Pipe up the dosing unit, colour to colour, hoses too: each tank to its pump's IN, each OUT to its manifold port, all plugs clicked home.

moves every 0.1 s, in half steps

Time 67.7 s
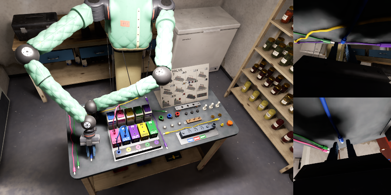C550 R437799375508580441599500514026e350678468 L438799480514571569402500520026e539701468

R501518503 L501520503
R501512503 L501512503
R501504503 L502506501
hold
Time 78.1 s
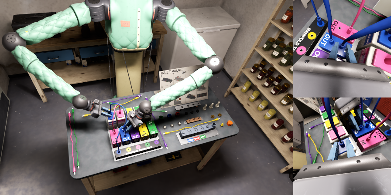C550 R461769436581558505506499400023e322676492 L484784415440569460445500583023e620690488

R495500504 L506498506
R483498501 L513488509501500498500
R469494499 L523474515
R460490500 L532456524
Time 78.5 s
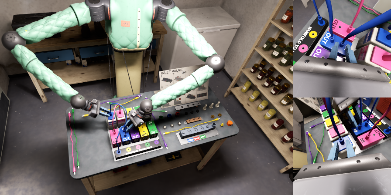C550 R458769436581558505506500400023e320677495 L487782417440570461445500583023e622688489

R459484504 L533442526e524448507
R468482512499500504500 L525434524502500497500e511432495
R474482521500498512503 L515434524507500490500e495414482
R470486535499496523500 L512448532513500480500e477396470
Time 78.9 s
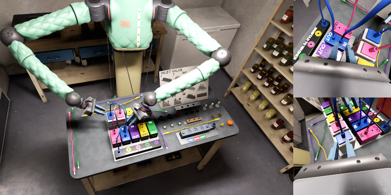C550 R450766438579561505507500400023e315673500 L492770421442572462445500583023e628676491

R460492546498494532500 L517466543519500472500e462388463
R455496550497492537500e496450502 L522482550522500467500e468430472
R454498549496492538500e496470507 L524494559523500465500e448418466
R453498543496494538500e495484508 L524500561523500465500e442422464
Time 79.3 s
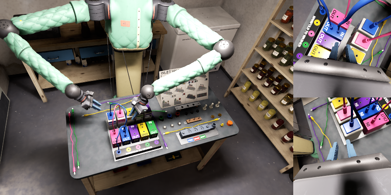C550 R442765445565575507511500401026e312663503 L495766429457586471444500583023e622658486

R453498539496494538500e496492507 L523496563523500465500e443428467
R453498531495494540500e498500503 L523500568525500466500e447452472
R455498528495494540500e499502497 L522500572523500465500
R457498525494494539500 L521500574523500465500
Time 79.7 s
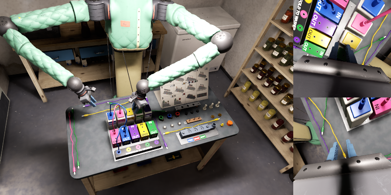C550 R431766453539592506515500401026e310662507 L500766444482598488444500583023e613645482

R460498521495494537500 L520498575523498465500
R460498517494494539500 L518500581523500465500
R463498512494494539500 L518500586523500465500e433482470
R466498509492494538500e521498468 L512498587525500466500e427486469
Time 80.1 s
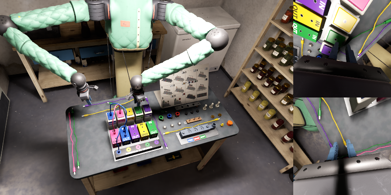C550 R423766456514599503519500402026e312659505 L504766459506600503444501583023e603638477

R465498506492494538500e520506470 L509498592526500464500
R469498504492494538500e528502461 L508498594523500465500
R474496500492494538500e537496450 L505498594523498465500
R478496497492494538500e543490445 L502498595523498465500
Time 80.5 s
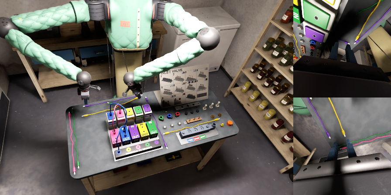C550 R416766456487599497523500403026e316659499 L505766478529593520443500582023e588636472

R480498494492494538500e543496445 L499500595525500466500
R483504493491494539500e542518446 L497506599525500466500
R487520491490496537500e545534446 L494520589521500468500
R492554495491496532500 L493554577520500470500
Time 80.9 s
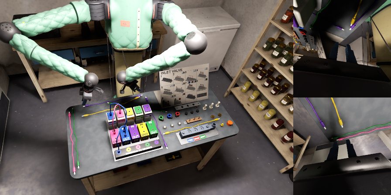C550 R412768454463592490527500404026e324661489 L505767496550580534443500582023e572641466

R494580494493498524500 L494580556515500477500e436612477
R498592499496498514500 L497592529510500488500e484634487
R503584499e533552472 L502584511505500496500e522634503
R504566505499500502500e514560493 L505568503e529612507
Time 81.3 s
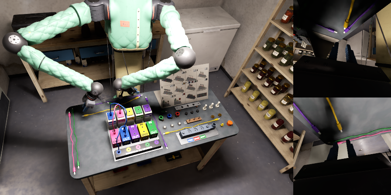C550 R411785453452587486528500404026e333670480 L504785503558570540443500582023e566664463

R503546507e505558503 L502548504e513574506
R499526504e502536504 L501528503e499534502
R498516503 L498516503e494520501
R500506500 L499506502
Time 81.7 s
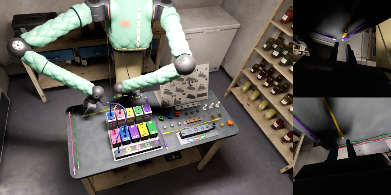C550 R411793453452587486528500404026e333678481 L504792503558570540443500582023e568674464

hold
L504500501
R503496502
hold
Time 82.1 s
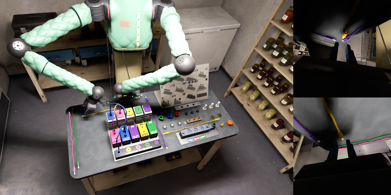C550 R411793453452587486528500404026e333678481 L504793503558571540443500582023e568674464

hold
hold
hold
R501498503
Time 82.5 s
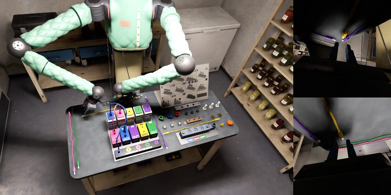C550 R411793453452587486528500404026e333678481 L504793503558571540443500582023e568674464

hold
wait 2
R501510503499490502500 L501512503e513536506
R501524503499482502500 L501526503498498499500e521562512
R502530504500484500500 L503532502e514562512
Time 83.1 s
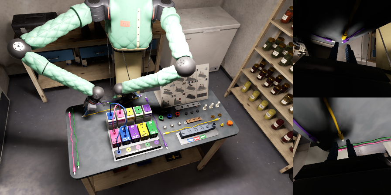C550 R411796453453586483534500406026e334679481 L504796503558571540443500582023e570680465

R501526503 L503526499e501534506
R501520503 L504520498
R501514503 L505516496
R503510502 L506512494
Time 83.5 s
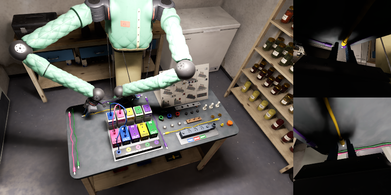C550 R411801453453587482537500407026e335681480 L504800502558570540443501582023e571685466

R503510502 L508512496
R503508502 L506508499
R502504501 L503504499
hold
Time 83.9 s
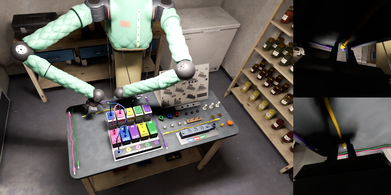C550 R411803453453587482537500407026e335682480 L505803501558571540443501582023e571686466

hold
R501496503500498500474 L501498503500500500477
hold
hold
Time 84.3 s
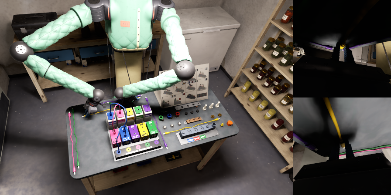C550 R411803453454587482538500407014e335682480 L505803501558570540443500582014e571686466

hold
hold
hold
R504472505 L499472502
R506442506 L497444501
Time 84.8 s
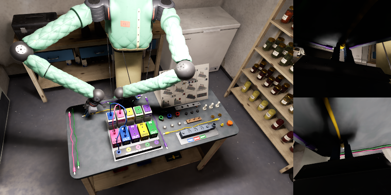C550 R411802454454587482538500407013e335682480 L505801501558570541443500582013e571685466

R508410505499500497500 L494412498498500503500
R508394505501502496500e476448515 L496396499497500505500
R508384505505502489500 L502384494492502512500
R508386505509504479500 L509388487488504518500
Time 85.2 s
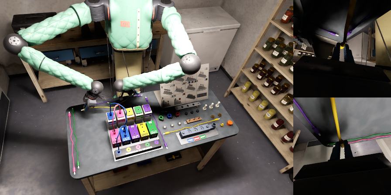C550 R412782454457589483537500407013e328671485 L504782500555574538443501582013e577671466

R513400509511508472500 L519400472484510525500
R521412512512512467500 L524414456483514530500e581414527
R529426514512514467500 L527428441483518530500e582430532
R537438517510514466500 L522440433483520530500e584448536
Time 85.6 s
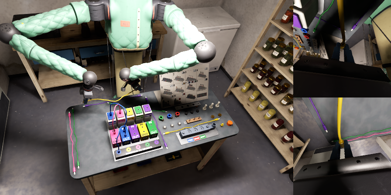C550 R416764456477597492530500405013e317664496 L508764491542587524451500587013e594653471

R544452517510516466500 L520454434485520531500e580464538
R545460515509516468500 L519458431486520532500e576470541
R549464513508518467500 L517464430486522532500
R551470514506516466500 L515472433486522532500
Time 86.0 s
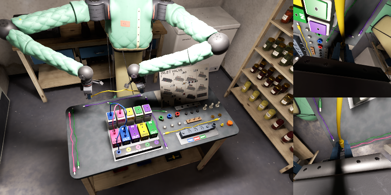C550 R425755459499600500519500402013e313663503 L511755477524597510464500593013e611646480

R553476514504516464500 L511478436488522533500
R557478511504518464500 L512480434490522534500
R561484509503518466500e500506500 L510484434492522533500
R563488506502518468500 L510488437492522533500e557522540
